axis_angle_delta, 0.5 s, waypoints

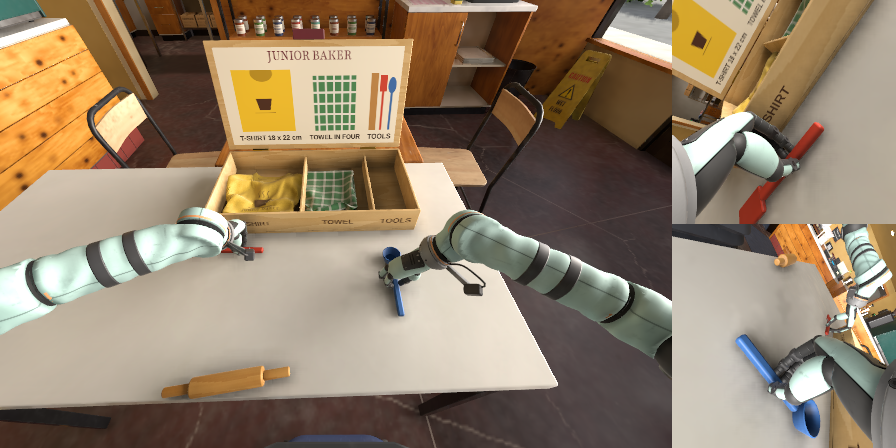R 472 -134 775, 15 0 -99, -5 100 -1, 9, tips 13 28 104, 18 49 105, 3 49 105. L 568 235 775, 1 13 -99, -100 4 -1, 9, tips 13 -28 104, 17 -49 105, 3 -49 105. Base. Head 0 36. Camera 197 0 1281, 66 0 -75, 0 -100 0

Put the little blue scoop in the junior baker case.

right position: 0.0 0.0 1.3; gripper: 0.0; thumb: 0.2 1.9 -0.7; index: -0.1 -1.1 -0.4; middle: 0.1 -0.7 -0.3
left position: 0.0 0.0 1.1; gripper: 0.0; thumb: 0.2 -1.8 -0.7; index: 0.0 1.3 -0.5; middle: 0.1 0.6 -0.3
base: 0.0 0.0 0.0
head: 0.0 0.1
